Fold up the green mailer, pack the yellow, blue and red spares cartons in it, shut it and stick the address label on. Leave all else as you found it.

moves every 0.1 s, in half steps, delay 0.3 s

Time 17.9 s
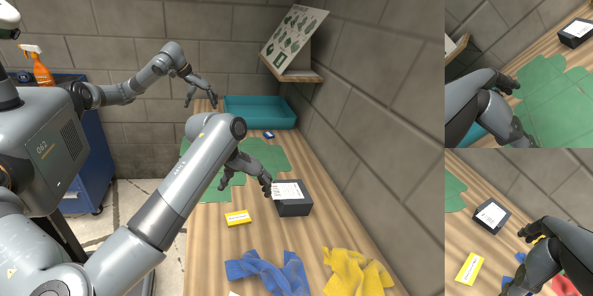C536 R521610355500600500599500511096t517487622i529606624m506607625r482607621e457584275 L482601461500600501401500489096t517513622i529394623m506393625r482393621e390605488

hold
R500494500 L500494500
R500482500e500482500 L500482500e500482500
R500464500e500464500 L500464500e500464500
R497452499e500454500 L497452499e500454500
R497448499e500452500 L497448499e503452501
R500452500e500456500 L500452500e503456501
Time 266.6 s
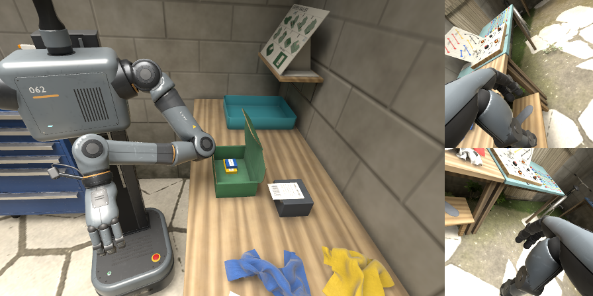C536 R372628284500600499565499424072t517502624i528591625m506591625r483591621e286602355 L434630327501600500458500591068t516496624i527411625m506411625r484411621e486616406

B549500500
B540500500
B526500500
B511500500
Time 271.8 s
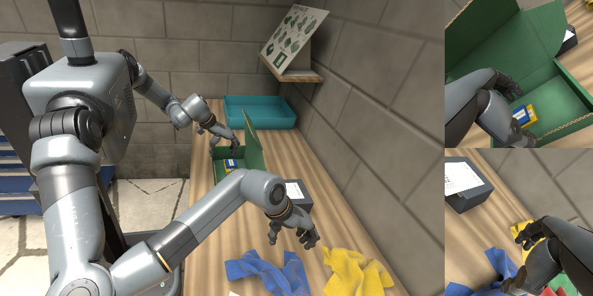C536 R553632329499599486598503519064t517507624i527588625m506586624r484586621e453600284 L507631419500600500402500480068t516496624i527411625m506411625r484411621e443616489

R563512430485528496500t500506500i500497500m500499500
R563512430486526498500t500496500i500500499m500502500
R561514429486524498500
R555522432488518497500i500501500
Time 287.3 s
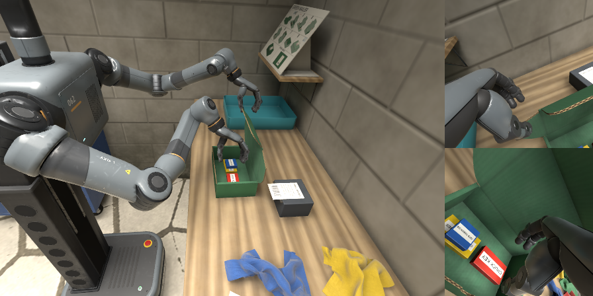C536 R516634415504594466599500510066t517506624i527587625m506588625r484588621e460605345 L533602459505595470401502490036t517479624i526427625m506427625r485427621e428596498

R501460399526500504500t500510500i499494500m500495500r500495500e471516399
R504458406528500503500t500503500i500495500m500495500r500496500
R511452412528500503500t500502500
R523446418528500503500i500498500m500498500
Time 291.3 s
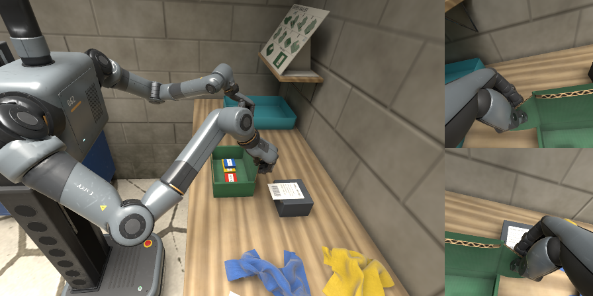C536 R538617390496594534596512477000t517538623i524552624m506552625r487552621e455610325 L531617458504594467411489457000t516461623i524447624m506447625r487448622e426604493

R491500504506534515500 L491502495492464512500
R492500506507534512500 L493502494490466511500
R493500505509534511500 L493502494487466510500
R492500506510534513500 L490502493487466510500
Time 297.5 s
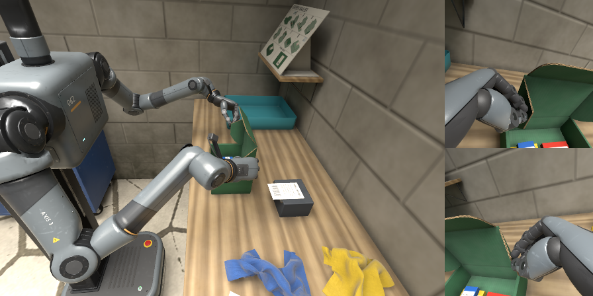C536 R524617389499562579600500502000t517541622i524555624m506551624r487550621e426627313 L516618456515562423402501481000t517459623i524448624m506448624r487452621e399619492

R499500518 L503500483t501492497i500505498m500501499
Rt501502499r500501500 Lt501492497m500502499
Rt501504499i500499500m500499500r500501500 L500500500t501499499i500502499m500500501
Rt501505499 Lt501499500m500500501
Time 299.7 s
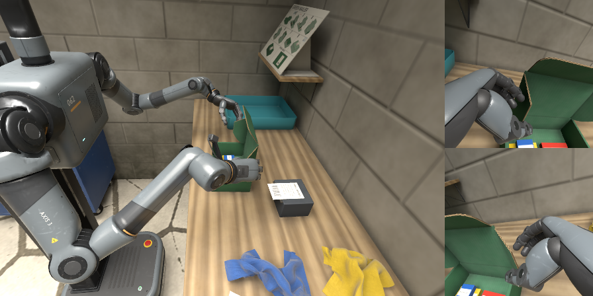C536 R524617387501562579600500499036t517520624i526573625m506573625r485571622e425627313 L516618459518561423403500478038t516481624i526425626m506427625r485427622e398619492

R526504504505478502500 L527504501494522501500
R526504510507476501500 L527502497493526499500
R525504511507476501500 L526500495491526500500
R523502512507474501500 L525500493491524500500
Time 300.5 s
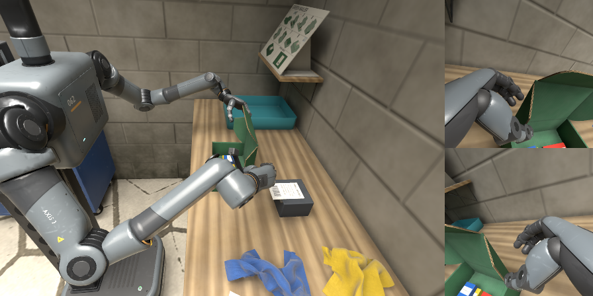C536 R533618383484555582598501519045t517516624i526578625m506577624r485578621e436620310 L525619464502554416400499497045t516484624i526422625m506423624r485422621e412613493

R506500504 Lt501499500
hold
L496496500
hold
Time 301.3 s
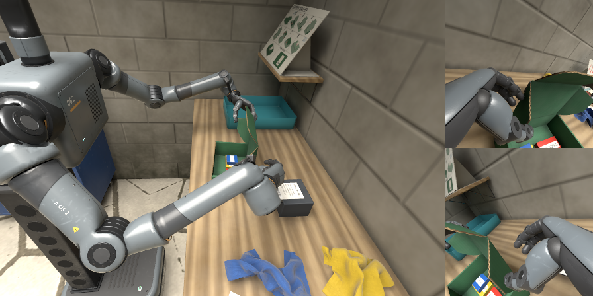C536 R537618386468550581593501536045t517516624i526578625m506577624r485578621e446615314 L529619463486550415401499515045t517484624i526422625m506423624r485422621e425608490

hold
Lt499500499
hold
R501498502 L499500503
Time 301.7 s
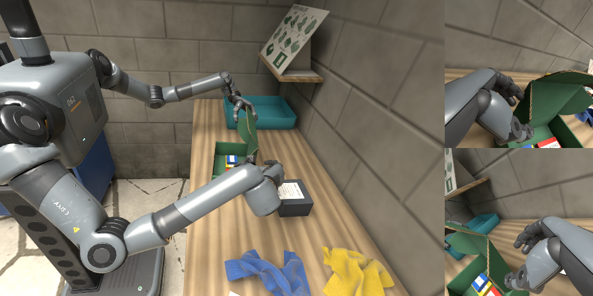C536 R538619385468550581593501536045t517516624i526578625m506577624r485578621e446615314 L530619463486550415401499515045t517484624i526422625m506423624r485422621e425608490

R501498506 L496500506t500499500 B500500496
R500500511500498500500 L494498511500498500500 B500500491
R499500513 L494498511 B500500486
R499500513500496500500 L492498512500498500500 B500500483
R501500517500496500500 L490500517500496500500 B500500481
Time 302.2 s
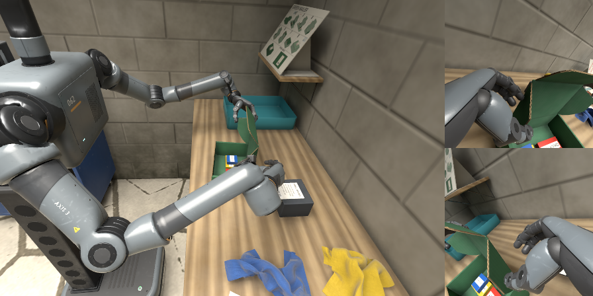C536 R538619386469550581593501536045t517516624i526578625m506577624r485578621e446615314 L530620463486550415401499515045t516484623i526422625m506423624r485422621e425608490

R502500523500496500500 L488500523500496500500 B500500482
R502498530500496500500 L485500526500496500500 B500500484
R501498532500494500500 L487500530500494500500 B500500488
R500500530500494500500 L486500528500494500500 B500500493
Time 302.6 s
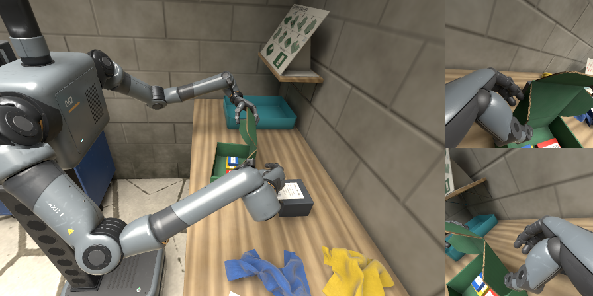C536 R538619381470550581594501534045t517516624i526578625m506577624r485578621e444614312 L532619459484550415402499518045t516484623i526422625m506423624r485422621e428608489

R501500526500496500500 L487498525500496500500
R502500523 L490498522500496500500
R501500517500498500500 L492500517
R500500509 L495500509
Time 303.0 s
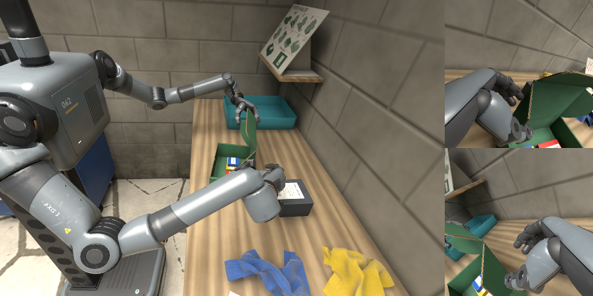C536 R538619381470550581594501534045t517516624i526578625m506577624r485578621e444613313 L531619459484550415402499517045t516484623i526422625m506423624r485422621e427609490

R499500503 L497500503
hold
L500500500
hold
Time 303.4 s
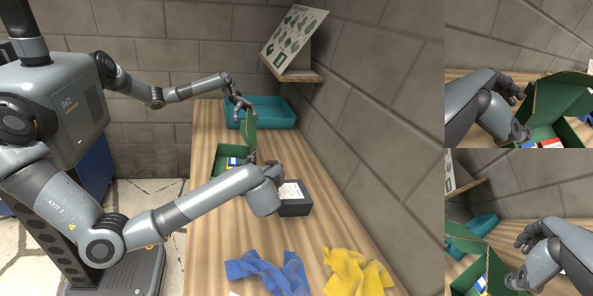C536 R538619385469550581593501536045t517516624i526578625m506577624r485578621e445613315 L530619463486550415401499516045t516484623i526422625m506423624r485422621e425609491

L501500497
hold
R499500498500502500500 L499500507
R496500495500510500500 L499500522
R493500494500516500500 L505498526500504500500
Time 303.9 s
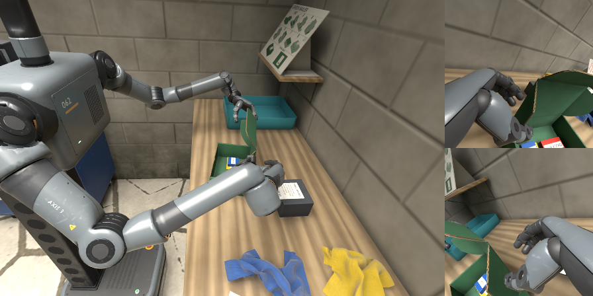C536 R538619386469550581593501536045t517516624i526578625m506577624r485578621e445613315 L530619463486550415401499516045t516484623i526422625m506423624r485422621e425609491

R491498495500516500500 L519498513500510500500
R491498495500516500500 L532500499500516500500
R492500492501516502500 L540500487500518500500
R493500494501514502500 L541500480500518500500
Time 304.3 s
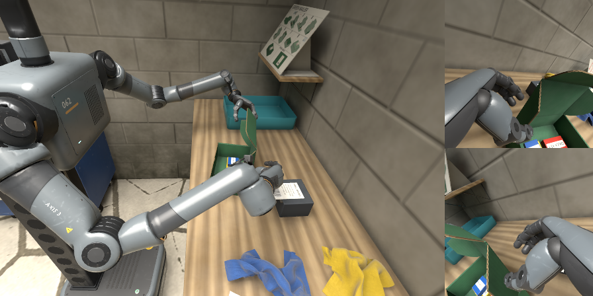C536 R537619385474550583596501529045t517516624i526578625m506577624r485578621e442615314 L530619466485550415401499517045t516484623i526422625m506423624r485422621e427608491

R492500501500510500500 L539498479500518500500
R491498509500506500500 L527498477500514500500
R492500512500504500500 L508498474501508502500
R491498515 L492500473
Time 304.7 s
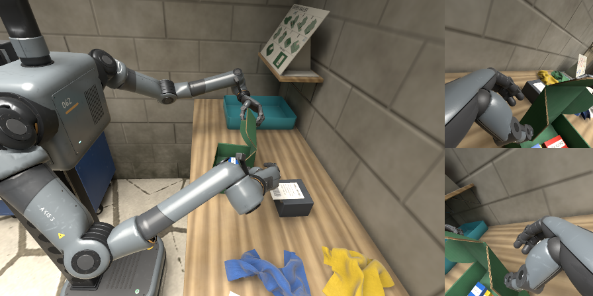C536 R536619384484550585598502518045t517516624i526578625m506577624r485578621e436619312 L538620464474549417405499530045t516484623i526422625m506423624r485422621e442598486

R487498519 L486500478502500499500
R482498523 L486500482
R484500527 L488500483
R487500530 L490500483
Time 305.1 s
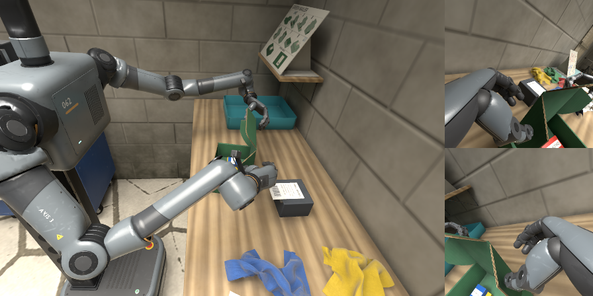C536 R534619386487550586599502514045t517516624i526578625m506577624r485578621e434621313 L540619459467549419407498537045t516484623i526422625m506423624r485422621e448593482

R490500531 L489500481
R491500530 L489500481
R494500531 L491500480t501500501
R495498528 L495500483
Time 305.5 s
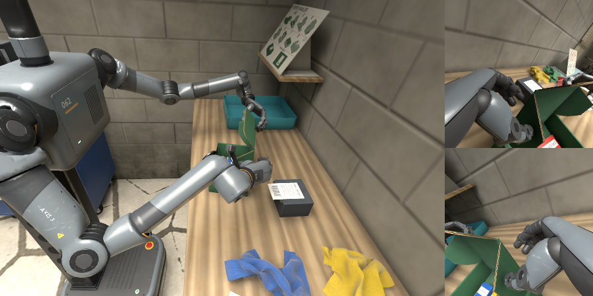C536 R531618391487550586599502514045t517516623i526578625m506577624r485578621e433622315 L538619455468550420407498537045t516484623i526422625m506423624r485422621e444599483

Rt501501500 L498500490
L498500496
Lt501500500
R500500500
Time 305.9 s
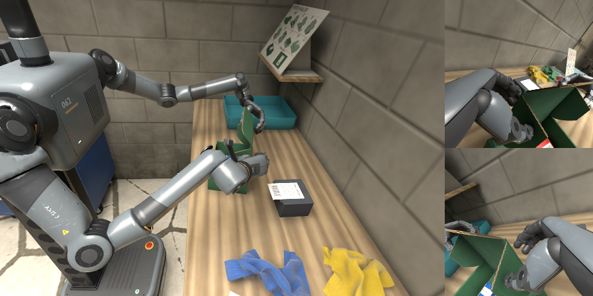C536 R530618398486550586599502515046t516515623i526578625m506577624r485578621e433623318 L536619451468550420407499537045t516484624i526422625m506423624r485422621e441602483

R495500504501500497500t502502500 L495500502498500496500
R481502513500502489500 L481502511499502487500
R469504518498502481500 L470504516499502478500t501500499
R463506516497502473500 L464506514496502471500
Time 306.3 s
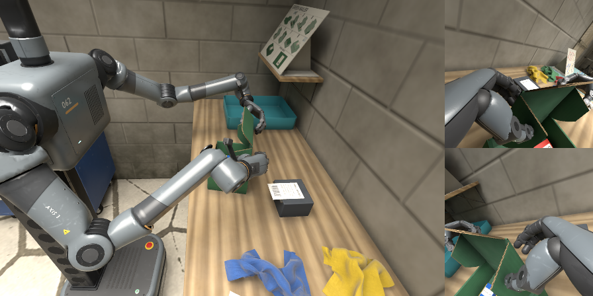C536 R530618398487550586599501515046t516515623i526578625m506577624r485578621e433623318 L536619451468550419407499537045t517484624i526422625m506423624r485422621e441602483

R463510510496502467500 L464510507494500467500
R465512505495500465500 L467514504496498467500
R467514504495500465500 L469516503496500467500
R467516506496500467500 L469518503495502465500
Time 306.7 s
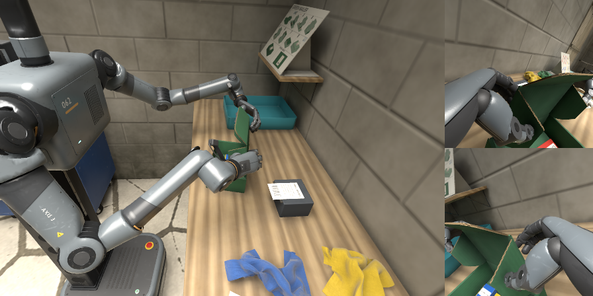C536 R523620401496553585598485514044t517516623i526578625m506577624r485578621e427627318 L530620453476553419409516538045t517484623i526422625m506423624r485422621e434608485

R469518505496500467500 L469520503495500465500t500499501i500502500
R472522506495500465500t500500501 L470522502494500467500i500503500
R473526503497500464500 L473526503494500467500
R475528502498500466500 L475528502495500465500i500504499e472522486
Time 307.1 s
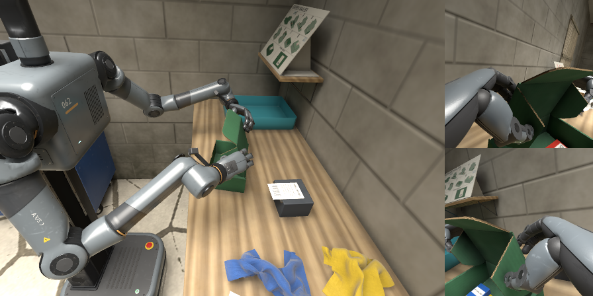C536 R517622402509555583592463515044t518517623i526578625m506577624r485578621e416630316 L524623454489555417415538537046t517484623i527421625m506423624r485422621e424616484

R477528503496500467500i500499499 L477528502495502465500t499499500
R478528505495500465500t499500499i500498499 L477530503495502465500
R482526504493496470500 L482526504500504471500i500504500
R491514500489490485500 L492514506509510485500
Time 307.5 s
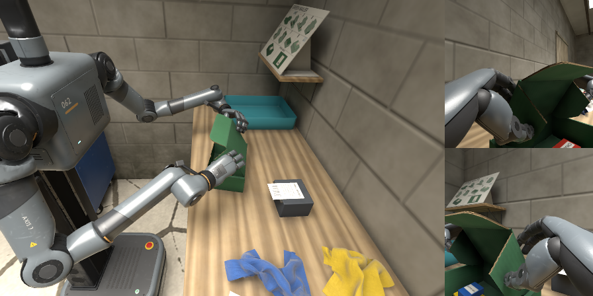C536 R511628402525553581577438516045t517516624i526578625m506577624r485578621e408631312 L518629455505553415430563534046t517484624i526421625m506423624r485422621e416622481

R500502496482484499500 L501502508518516496500
R505496496477480508500 L507496510523520503500i500505500
R502496495476478511500 L507496510526522504500
R498498496475476507500 L501500508527524501500t501499499
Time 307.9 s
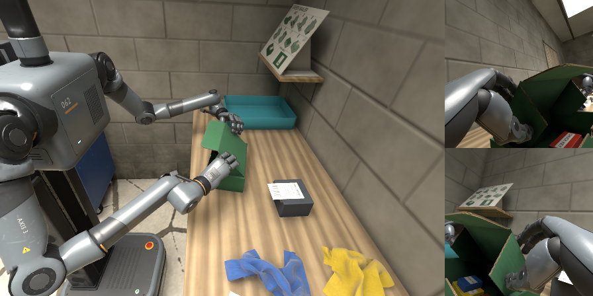C536 R508632403531552579565427522045t516515623i526578624m506577624r485578621e409628304 L515632456511552416443573538046t516484624i526421625m506423624r485422621e415624479

R494506496476478504500 L496506506525522498500
R488516497480482504500i500498501 L489516505519516498500
R486518498486488502500 L486520504513512499500t500501500
R491510500494494501500
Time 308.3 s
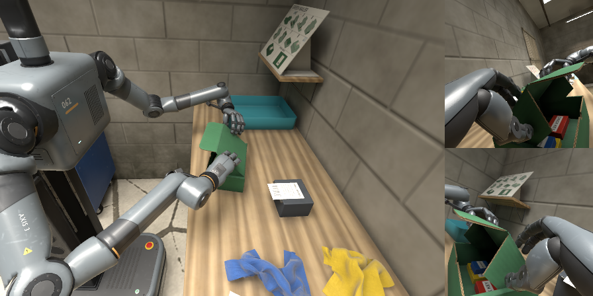C536 R508632401515569571562438548045t516516623i526577624m506577624r485578621e425614291 L515633458496569428452562562044t517483623i526423625m506423624r485422621e423617484

L498502501
hold
R500500500
Ri500498499
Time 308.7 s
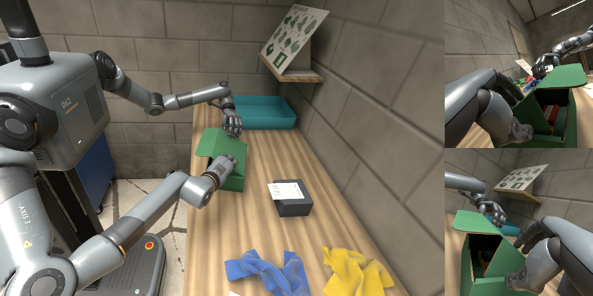C536 R506635401508575566559443557045t516516623i526578625m506577624r485578621e432604287 L513636459492575434457557570044t517484623i526424625m506423624r485422621e425614485

Li500502499e498494510
Le492482527
L500500500e490470542
Li500501500e492462545
L500498500i500500501e494460542
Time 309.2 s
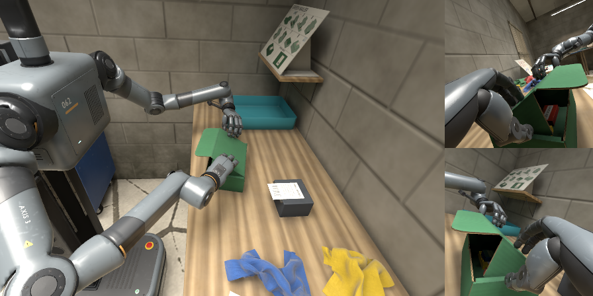C536 R506635401508575566559443557045t516516623i526577625m506577624r485578621e432603286 L513636459491575434457557570044t517484623i526424624m506423624r485422621e425614486

Ri500499500 Le499458538
R500498500t501498500i500501500m500503500r500502500 Lt500498500m500502500r500502500e501458532
R500484504504502514500t501492500i501508500m500508500r499508500 L502484504499498513500t500492500i500499500m500508500r501508500
R502466510508506527500t500491500i501511500m500509500r499509500 L506466508500496529500t500488500m500512500r501512500
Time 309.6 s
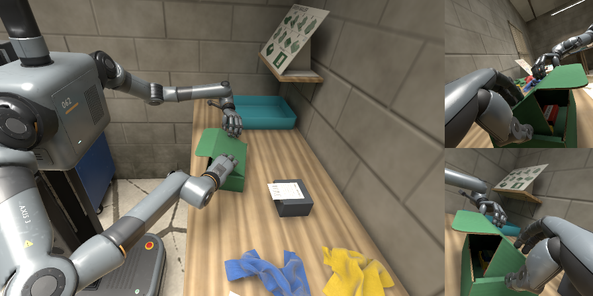C536 R506635401508575566559443557044t516516623i526577624m506577624r485578621e432603286 L513636459491575434457557570044t517484623i526424625m506423624r485422621e423606495

R512458508509510531500i501508500 L519458504498494534500t500489500m500512500r501512500
R523460503511514530500i500503500 L531460497499492531500t500491501m500498500r500505500
R521460502504522520500 L541472493507500512500t500502500i500502500m500499500r500499500
R511456504493528510500 L542486492516512491500t500498499i499507499m500503499r500500499
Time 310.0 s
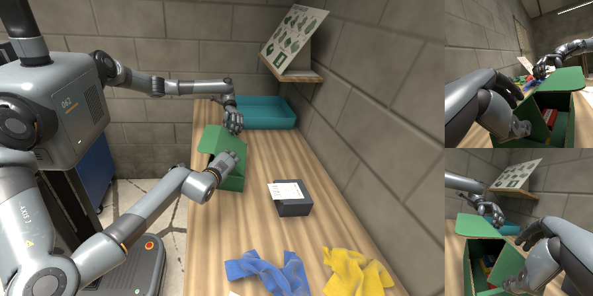C536 R506630402501572569568449553060t517509623i527586625m506585624r484585621e433604287 L514631460483573433448551569031t517475623i526423625m506431625r486432621e425599500

R502454504488534503500 L536492493522518480500t500495498i499509499m500507499r500502500
R495454504487536499500 L534494494523520477500t500497500i500503500m500503500r500505500
R494454507484534498500 L533496494523520477500t500499501i500505501m500504501
R495454509484534498500 L534496494523518479500t500500501i499509500m500504500
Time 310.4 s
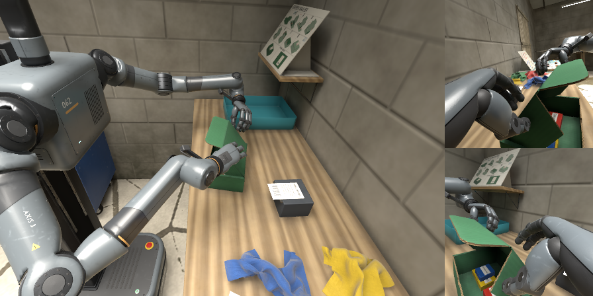C536 R510621403503572569582459540063t517507623i527587625m506587624r484587621e430613294 L523626459477576440448543574023t517471623i526428624m506434624r486435621e435594496

R494456511483534497500 L536498493523518479500t500501500i500501500m500501500
R491462519482532495500 L534498494521520478500t500494499i500502499m500502499
R486466532481528491500 L533498494521520478500t500498500i500504500m500501500
R479474546478526490500e539496564 L532498493523518477500t500498500i500504500
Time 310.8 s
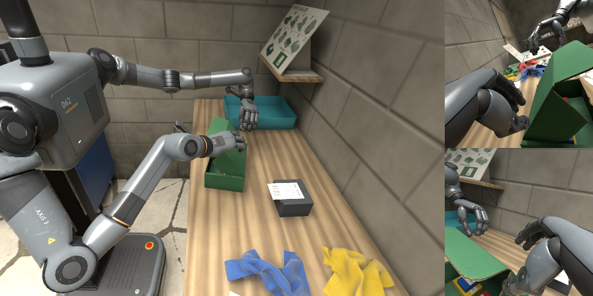C536 R509611404520580557590462521063t517507623i527587625m506587624r484587621e427622306 L530625458483589457467536587014t517468624i525436625m506439625r486439621e445588490

R473484562476524486500e542490569 L532510484523518477500t501495498i500505499m500502499
R468494575475520483500t501500500e541486574 L531526471522518480500t500501500i500501500m500499500
R465500583473516479500e558468566 L524548455514512487500i500501501m500499501
R465504588471514480500e572446564 L513568440506504493500i500500501m500499501
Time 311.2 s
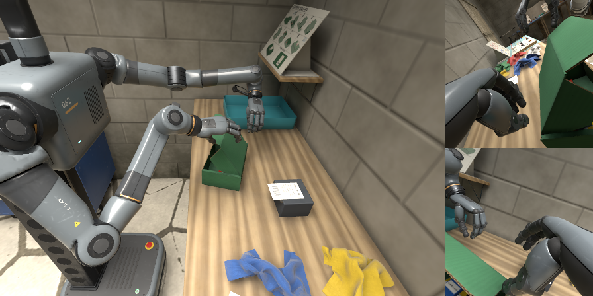C536 R507605411536585539591458507064t516506623i527587625m506587624r484587621e433624320 L538626457494596474487525596010t517466623i525438625m506440624r486439621e453582483

R466506587471514480500e557446580 L506578434
R468504582474514481500t502501501e529462590 L503576437
R476502554484508488500t502502501e509480564 L502548460500500500500e508508474
Re502494523 L501516487
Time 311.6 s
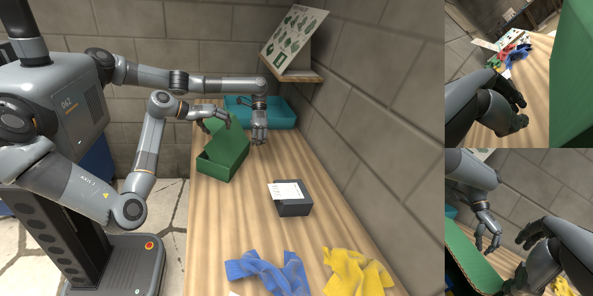C536 R500605428552584516584446505065t516505623i527587625m506587624r484587621e445616335 L542637447501598482496518598010t517466623i525440625m506440625r486439621e457583475

R500502500500500500500t502501500 L501498497
hold
R500500500
hold
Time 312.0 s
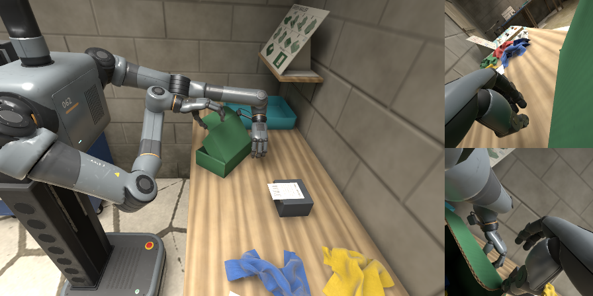C536 R496605437559581504580441506063t517507624i527587625m506587624r484587621e449611348 L543646440501598483496517598010t517466623i525440625m506440625r486439621e459586469

R499500503
Rt500501500 L498500501
Rt499500500
hold
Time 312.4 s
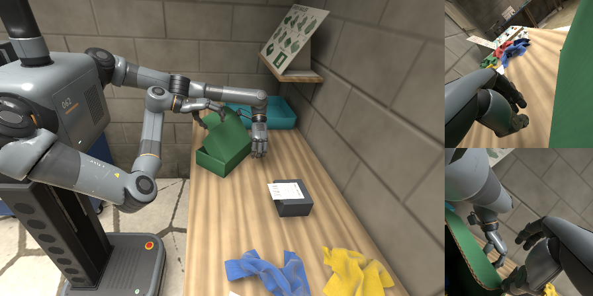C536 R496605437559581504580441506063t518507624i527587625m506587624r484587621e449611348 L543646440501598483496517598010t517466623i525440625m506440625r486439621e459586470

L500498500
R500498500
R491498495t500504500i499494500m500495500r500495500
R474496481t500510500i499489500m500489500r501489500
R459496481504500494500t500511500i499488500m500488500r501488500
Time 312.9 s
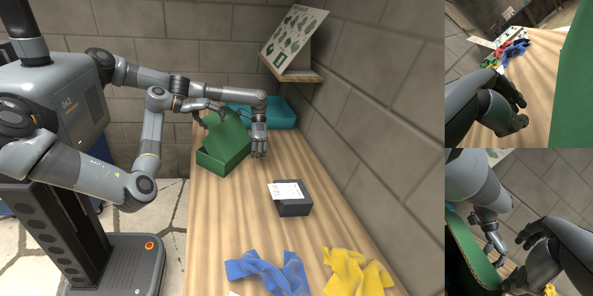C536 R496605437559581504580441506063t517507624i527587625m506587624r484587621e449611348 L542646440501598483496518598010t517466623i525440625m506440625r486439621e458586470

R448500497508502483500t500509500i500495500m500495500r500495500
R446506515513504475500t500503500i500496500m500496500r500496500e491504509
R448510530515506469500t500503500e494500520
R451512537516504467500t500501500m500498500
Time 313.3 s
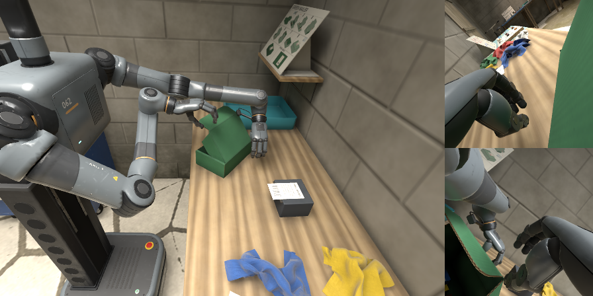C536 R490605434562578506578438505043t517517624i526576625m506576625r485576621e447613346 L542646440501598483496517598010t517466623i525440625m506440625r486439621e458586470

R453512536516504467500e496494535
R460514533514504472500t500501500e496492537
R477520528510502478500e493496529
R493518518507502486500
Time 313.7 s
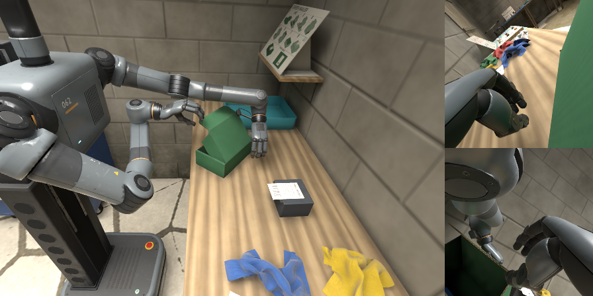C536 R479606441579560512561421495037t517520624i526573625m506573625r485573621e445614350 L542646440501598483496518598010t517466623i525440625m506440625r486439621e458586470

R500508509504500494500
hold
R499500498
hold
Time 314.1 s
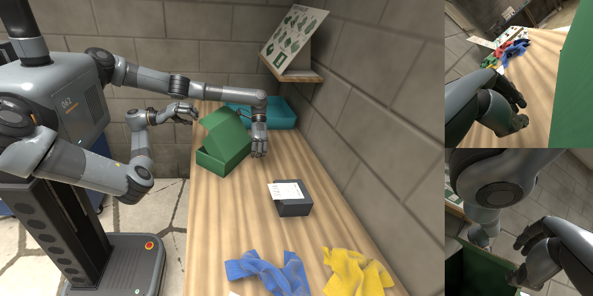C536 R475609446587547514548413487036t517520624i526573625m506573625r485573621e444613356 L542646440501598483496518598010t517466623i525440625m506440625r486439621e458586470

hold
hold
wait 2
R518504501t500506500i500495500m500495500r500495500
R535510504
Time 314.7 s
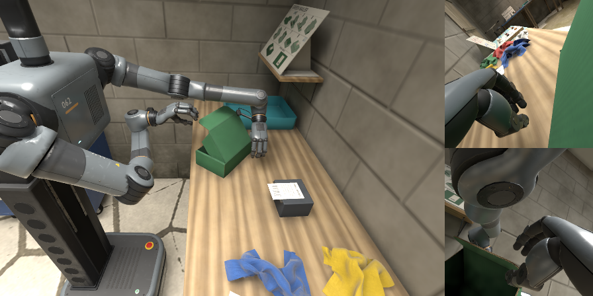C536 R475609446587547514548413488036t517520624i526573625m506573625r485573621e444613356 L542646440501598483496518598010t517466623i525440625m506440625r486439621e458586470

R542512506t500505500i500495500m500495500r500495500
R542510506t500505500i500495500m500495500r500495500
R541510504t500504500i500495500m500495500r500495500e518482501
R537508504t500505500i500495500m500495500r500495500e525474502
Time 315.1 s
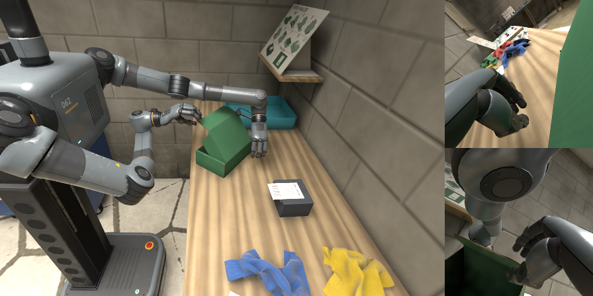C536 R480611447587547514548413488027t517525624i526569625m506569625r485569621e445613356 L542646440501598483496517598010t517466623i525440625m506440625r486439621e458586470

R522504501t500505500i500495500m500495500r500495500e516482502
Rt500505500i500495500m500495500r500495500
R500500500t500505500i500495500m500495500r500495500
Rt500505500i500495500m500495500r500495500
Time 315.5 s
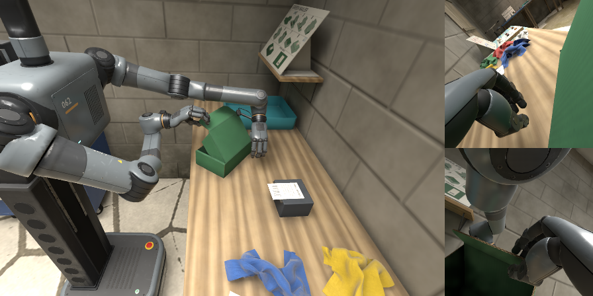C536 R488613448587546514548413487016t517531624i525563625m506563625r486563621e448609356 L542646440501598483496517598010t517466623i525440625m506440625r486439621e458586470

Rt500506500i499495500m500495500r500495500
Rt500506500i499494500m500495500r500495500
Rt500505498i500497499m500498499r501494500
Rt501515494i499492496m500496497r500497499
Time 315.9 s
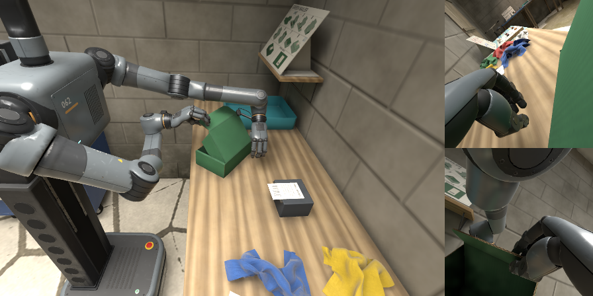C536 R489613448587547514548413487004t517537624i524557625m506557625r487557621e448609356 L542646440501598483496517598010t517466623i525440625m506440625r486439621e458586470

Rt503525488i499487493m500493495r500495498
Rt504527487i499485493m500492496r500494497
Rr500495498
Ri499484493
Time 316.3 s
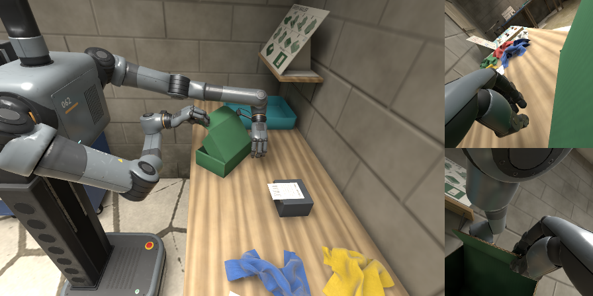C536 R489613448587547514548413488000t517539623i524555625m506555624r487554622e449608356 L542646440501598483496518598010t517466623i525440625m506440625r486439621e458586470

hold
hold
R504502479500492500500 L503500497500496500500
R508502459500484500500 L505500496500490500500
R513502450501480502500 L507498497500488500500
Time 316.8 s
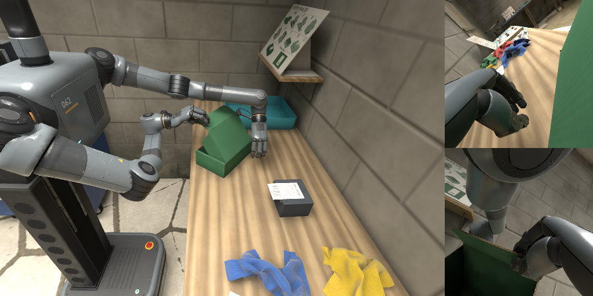C536 R489613448587546514548413488000t517541623i524555624m506555624r487553621e449608356 L542646440501598483496518598010t517466623i525440625m506440625r486439621e458586470

R513500450501478502500 L507498497500490500500
R513500450500480500500e525480417 L508500499500490500500
R512502453500480500500e522474420 L508500499500488500500
R515502454500480500500e515472419 L505500498500488500500
